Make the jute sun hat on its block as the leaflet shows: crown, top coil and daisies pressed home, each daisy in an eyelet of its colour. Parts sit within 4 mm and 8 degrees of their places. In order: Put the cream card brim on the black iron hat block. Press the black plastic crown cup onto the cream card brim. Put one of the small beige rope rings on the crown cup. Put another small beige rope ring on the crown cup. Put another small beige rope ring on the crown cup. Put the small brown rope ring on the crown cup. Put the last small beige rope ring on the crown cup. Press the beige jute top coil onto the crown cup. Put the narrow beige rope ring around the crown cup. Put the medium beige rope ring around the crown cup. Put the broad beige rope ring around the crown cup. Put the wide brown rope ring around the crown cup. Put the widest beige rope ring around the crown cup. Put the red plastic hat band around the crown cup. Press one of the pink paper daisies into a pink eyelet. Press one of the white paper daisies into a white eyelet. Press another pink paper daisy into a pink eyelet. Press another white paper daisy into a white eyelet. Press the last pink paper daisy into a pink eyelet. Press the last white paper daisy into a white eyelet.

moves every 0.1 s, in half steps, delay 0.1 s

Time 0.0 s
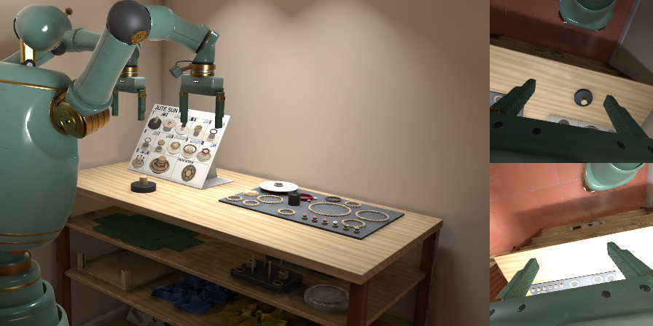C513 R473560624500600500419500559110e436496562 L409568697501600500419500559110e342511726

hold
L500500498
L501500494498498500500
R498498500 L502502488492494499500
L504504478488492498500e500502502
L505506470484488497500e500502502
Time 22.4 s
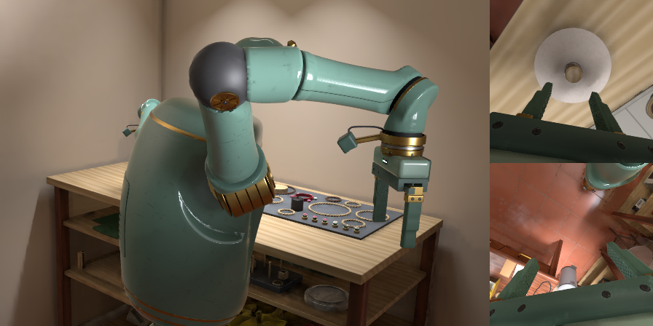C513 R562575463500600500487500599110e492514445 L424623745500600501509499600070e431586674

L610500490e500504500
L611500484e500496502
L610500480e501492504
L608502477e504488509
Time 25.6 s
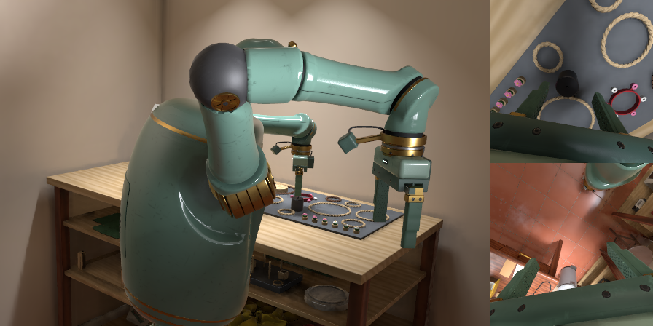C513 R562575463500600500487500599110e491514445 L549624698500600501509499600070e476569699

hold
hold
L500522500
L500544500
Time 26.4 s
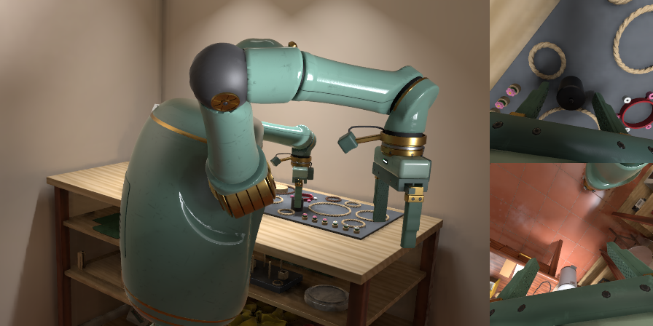C513 R562575463500600500487500599110e491514445 L549635698500600500509500600070e477569699

hold
L500498500500502500460
L500498500500502500460
L500498500500500500460
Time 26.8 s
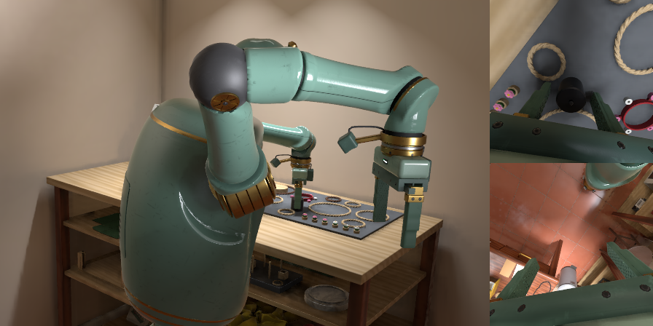C513 R562575463500600500487500599110e491514445 L549635698500600500510500599040e477569699

L500498500500500500460
hold
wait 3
L498478500
L496454501
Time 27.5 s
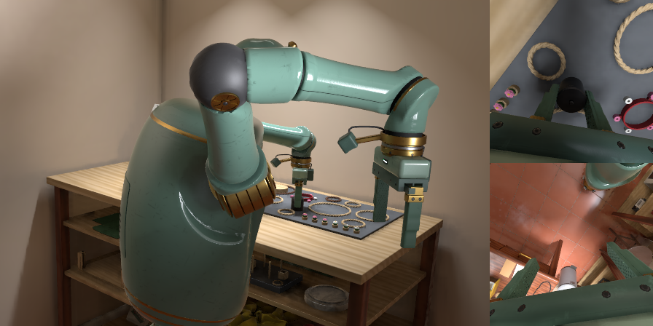C513 R562575463500600500487500599110e491514445 L549634698500600500510500599040e477569699

L480432510
Re500498500 L460426521e461510493
L433444534e441520489
L414472545e426524482
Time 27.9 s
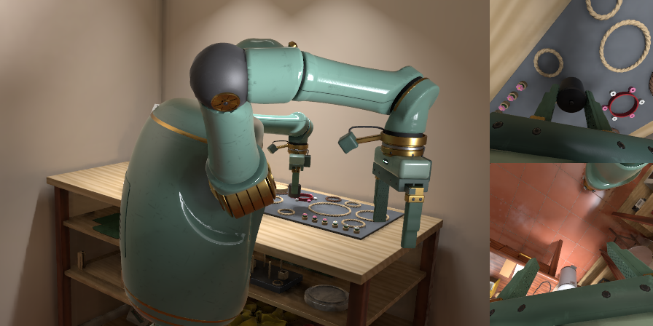C513 R562575463500600500487500599110e491514445 L543620701501600500510500599040e468571698

L403490551e423524476
L403498551
L401500551
L401500551e435522466
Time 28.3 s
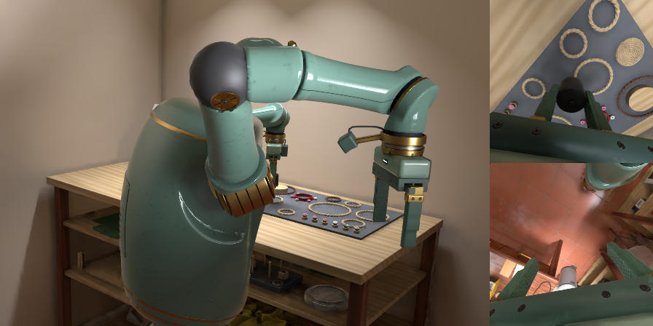C513 R562575463500600500487500599110e491514445 L523618712501600500510500599040e452576691

L401500551e445522465
L403500553e449518466
L401500551e461520470
L401500549e465516471
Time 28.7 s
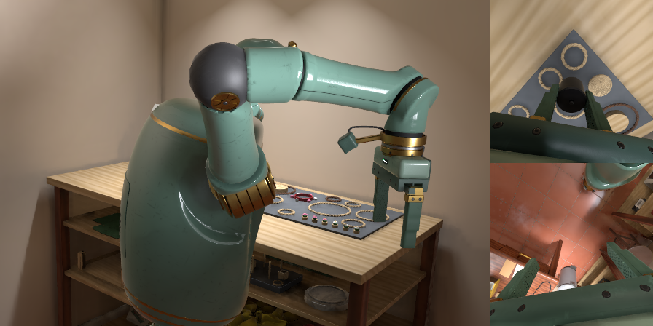C513 R562575463500600500487500599110e491514445 L502618723501600500510500599040e441581684

L400500549e470516474
L400498549e478514478
L398500544e476506477
L399500542e479498482
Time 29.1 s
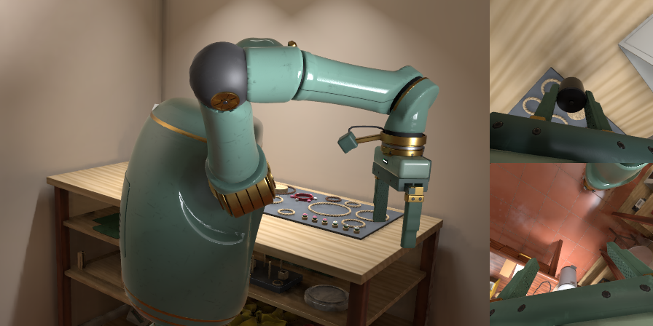C513 R562575463500600500487500599110e491514445 L480618733501600499510501599040e435583679

L397498540e484502485
L395498538e492508490
L392500533e490504488
L391500529e491496492
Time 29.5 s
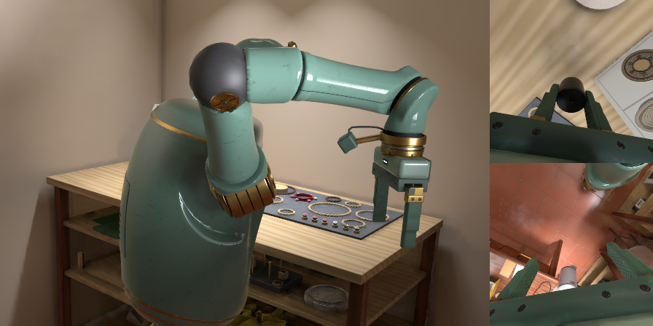C513 R562575463500600500487500599110e491514445 L458618741501600499510501599040e432584677

L390500520502498502500e493500493
L392498515e497504493
L391498508e499502496
L389500504502500502500e502498502
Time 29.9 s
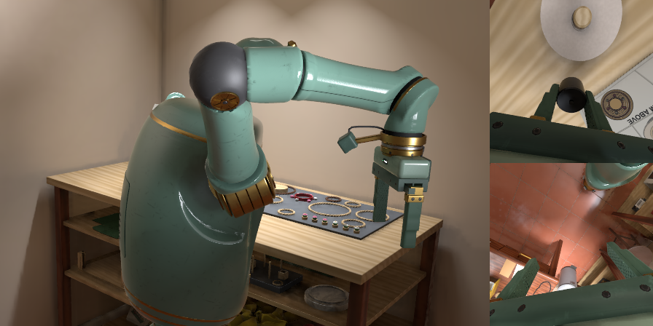C513 R562575463500600500487500599110e491514445 L435618745501600499510500600040e432583676

L394508501
L407514499
L443516500
L478514500
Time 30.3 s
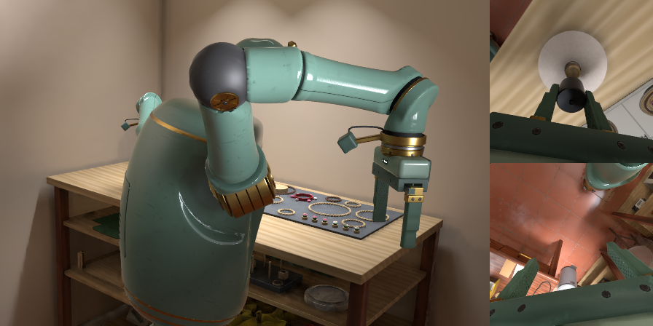C513 R562575463500600500487500599110e491514445 L414620745502600499510500600040e433582677

L496508501
hold
hold
hold
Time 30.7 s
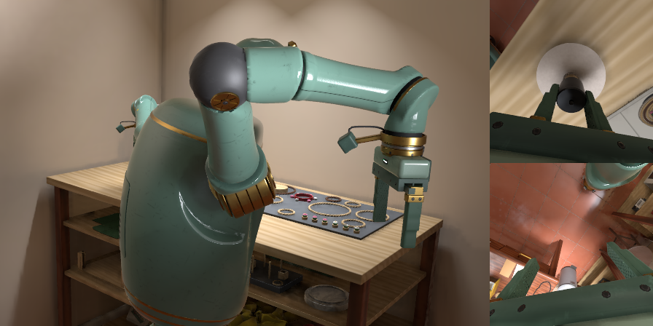C513 R562575463500600500487500599110e491514445 L413622745500600500510500600040e433582677

L500506500
L500516500
L500528500
L498536500
L500530500
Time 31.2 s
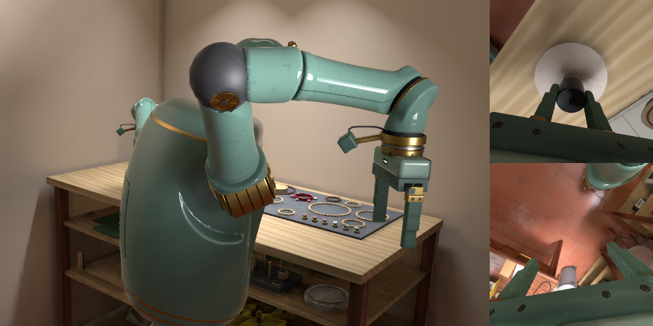C513 R562575463500600500487500599110e491514445 L413626745500600500510500600040e433585677

L500520500
L500516498
L498518498
L498526500
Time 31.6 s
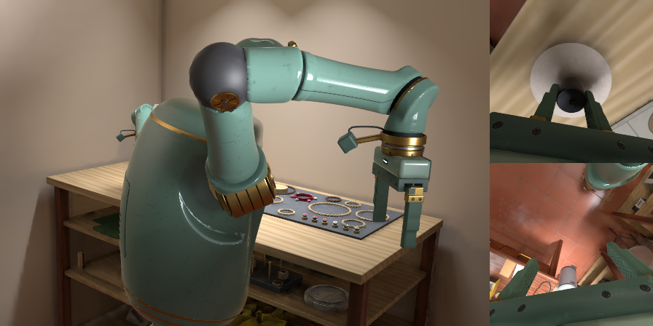C513 R562575463500600500487500599110e491514445 L413630745500600500510500600040e434587677

L500528502
hold
hold
L500510500
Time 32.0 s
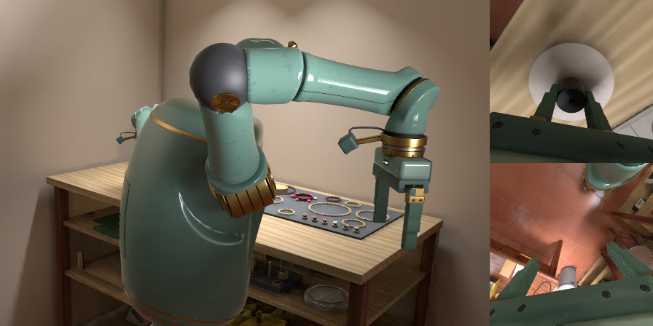C513 R562575463500600500487500599110e492514445 L413632745500600500510500600040e434587677

L500504500
L500496500
L500490500
L500490500
